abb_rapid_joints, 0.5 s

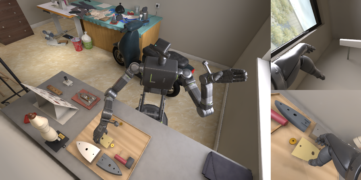R joints 48 36 -24 85 24 -83 35, 611 -359 52, 0 0 -100, 93 -36 1, 73, tips 15 3 124, 21 91 125, 4 91 126, -13 91 122, -27 91 108. L joints 70 31 0 131 -3 -64 90, 411 310 663, 84 -32 44, 0 -81 -59, 96, tips 15 12 123, 21 -106 124, 4 -106 125, -13 -107 122, -28 -104 102. Torso joints 246. Base. Camera 986 -58 1088, -66 -11 -74, -19 98 3
T_ROB_R: MoveAbsJ [48.1,35.8,-24.1,85.1,24.4,-83.4,35.1], vmax, fine, tool0;
T_ROB_R: g_MoveTo 72.9;
T_ROB_R: Set_thumb [14.7,3.1,124.5];
T_ROB_R: Set_index [21.3,91.3,125.4];
T_ROB_R: Set_middle [3.9,90.7,125.6];
T_ROB_R: Set_ring [-12.9,91.2,121.6];
T_ROB_R: Set_little [-27.2,91.2,108.4];
T_ROB_L: MoveAbsJ [69.8,31.1,-0.3,131.5,-2.8,-64.1,90.5], vmax, fine, tool0;
T_ROB_L: g_MoveTo 96.0;
T_ROB_L: Set_thumb [15.0,12.0,123.1];
T_ROB_L: Set_index [21.1,-105.7,124.2];
T_ROB_L: Set_middle [4.0,-106.2,125.3];
T_ROB_L: Set_ring [-12.6,-106.9,121.5];
T_ROB_L: Set_little [-28.1,-104.4,102.2];
Set_torso [245.7];
Set_base [0.0,0.0,0.0];

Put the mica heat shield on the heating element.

T_ROB_R: MoveAbsJ [47.5,35.9,-24.0,85.4,24.6,-82.8,34.8], vmax, fine, tool0;
T_ROB_R: g_MoveTo 89.6;
T_ROB_R: Set_thumb [14.7,-5.4,124.4];
T_ROB_R: Set_index [21.2,99.6,125.3];
T_ROB_R: Set_middle [4.0,99.0,125.5];
T_ROB_R: Set_ring [-12.9,99.7,121.5];
T_ROB_R: Set_little [-28.1,99.3,104.4];
Set_base [0.0,0.1,0.0];
